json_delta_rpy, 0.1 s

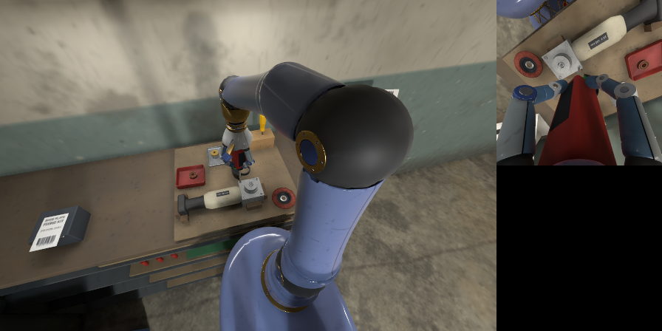R 415 62 210, -1 0 -100, 87 49 0, 37, tips 0 -28 145, 25 4 145, -17 21 144. Base. Head -14 52. Camera 11 132 697, 60 -15 -78, -25 -97 0

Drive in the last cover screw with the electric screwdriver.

{"arm": {"grip": 0.16}}
